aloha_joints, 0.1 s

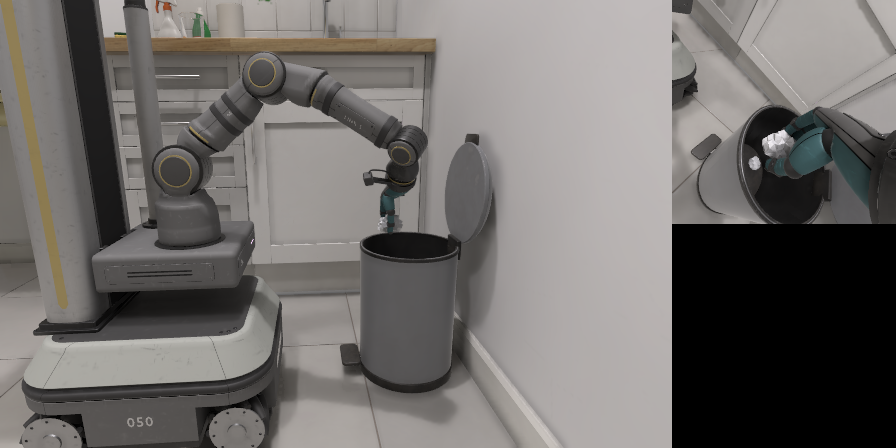R joints 1 40 -15 83 47 76 -123, 508 9 412, 0 0 -100, 0 100 0, 25, tips 12 20 105, 18 58 106, 3 57 106. Torso joints 32. Camera 328 -873 638, 6 97 -24, 100 -7 -1
[0.019, 0.693, -0.263, 1.453, 0.822, 1.318, -2.150, 0.31, 0.012, 0.020, 0.105, 0.018, 0.058, 0.106, 0.003, 0.057, 0.106, 0.032]

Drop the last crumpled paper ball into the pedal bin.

[-0.028, 0.860, -0.216, 1.255, 0.855, 1.274, -2.055, 0.12, 0.013, 0.027, 0.104, 0.018, 0.055, 0.105, 0.004, 0.054, 0.105, 0.032]
